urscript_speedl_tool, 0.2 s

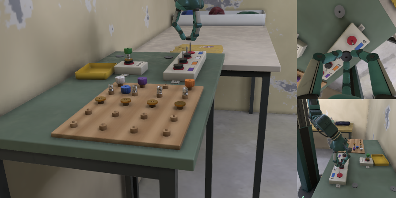R 141 192 1180, 0 100 -1, 100 0 -7, 27, tips 0 -22 152, 19 11 152, -19 11 152. Base. Camera 292, -1 34 94, 100 4 0

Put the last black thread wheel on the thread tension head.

speedl(in_tool([0.107, 0.011, 0.031, 0.04, 0.00, 0.25]), a=5)
rq_move(235)
set_thumb([0.000, 0.000, 0.000])
set_index([0.000, 0.000, 0.000])
set_middle([0.000, 0.000, 0.000])
set_base([0.000, 0.000, 0.00])
